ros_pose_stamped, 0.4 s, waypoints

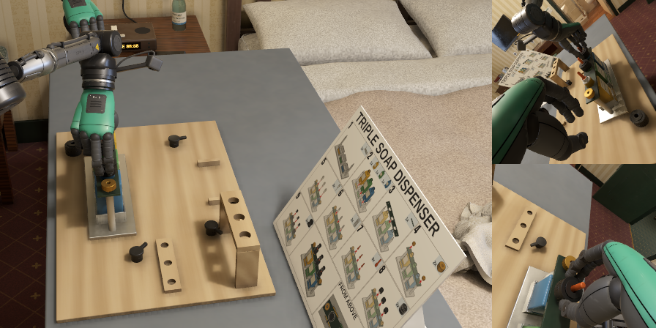R 497 -50 141, 0 0 -100, -21 -98 0, 28, tips 15 25 124, 24 68 125, 7 68 125, -11 42 56, -22 42 51. L 472 281 202, 13 -27 -96, -16 94 -28, 20, tips 15 -29 125, 24 -64 125, 6 -64 126, -10 -40 66, -21 -39 59. Base. Camera 483 -1174 902, 20 80 -56, 98 -22 4
right_pose: {position: {x: 0.4969, y: -0.0498, z: 0.1414}, orientation: {x: 0.994, y: -0.107, z: 0.000, w: 0.000}}
right_gripper: {position: 0.0281}
right_thumb: {thumb_x: 0.0152, thumb_y: 0.0250, thumb_z: 0.1241}
right_index: {index_x: 0.0238, index_y: 0.0677, index_z: 0.1253}
right_middle: {middle_x: 0.0067, middle_y: 0.0685, middle_z: 0.1253}
right_ring: {ring_x: -0.0105, ring_y: 0.0421, ring_z: 0.0558}
right_little: {little_x: -0.0221, little_y: 0.0418, little_z: 0.0506}
left_pose: {position: {x: 0.4715, y: 0.2815, z: 0.2015}, orientation: {x: -0.090, y: 0.985, z: -0.139, w: 0.051}}
left_gripper: {position: 0.0203}
left_thumb: {thumb_x: 0.0151, thumb_y: -0.0291, thumb_z: 0.1246}
left_index: {index_x: 0.0240, index_y: -0.0644, index_z: 0.1253}
left_middle: {middle_x: 0.0062, middle_y: -0.0644, middle_z: 0.1258}
left_ring: {ring_x: -0.0100, ring_y: -0.0400, ring_z: 0.0660}
left_little: {little_x: -0.0211, little_y: -0.0393, little_z: 0.0592}
base: {forward: 0.0000, left: 0.0000, turn_left: 0.000}

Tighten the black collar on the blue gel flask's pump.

right_pose: {position: {x: 0.4974, y: -0.0496, z: 0.1412}, orientation: {x: 0.967, y: -0.256, z: -0.002, w: 0.000}}
right_gripper: {position: 0.0134}
right_thumb: {thumb_x: 0.0179, thumb_y: 0.0407, thumb_z: 0.1201}
right_index: {index_x: 0.0227, index_y: 0.0604, index_z: 0.1237}
right_middle: {middle_x: 0.0064, middle_y: 0.0607, middle_z: 0.1228}
right_ring: {ring_x: -0.0098, ring_y: 0.0416, ring_z: 0.0563}
right_little: {little_x: -0.0214, little_y: 0.0410, little_z: 0.0510}
left_pose: {position: {x: 0.4717, y: 0.2810, z: 0.2018}, orientation: {x: -0.090, y: 0.985, z: -0.140, w: 0.051}}
left_gripper: {position: 0.0201}
left_thumb: {thumb_x: 0.0151, thumb_y: -0.0289, thumb_z: 0.1246}
left_middle: {middle_x: 0.0062, middle_y: -0.0643, middle_z: 0.1258}
left_ring: {ring_x: -0.0100, ring_y: -0.0400, ring_z: 0.0662}
left_little: {little_x: -0.0216, little_y: -0.0393, little_z: 0.0587}
base: {forward: 0.0000, left: 0.0002, turn_left: 0.000}
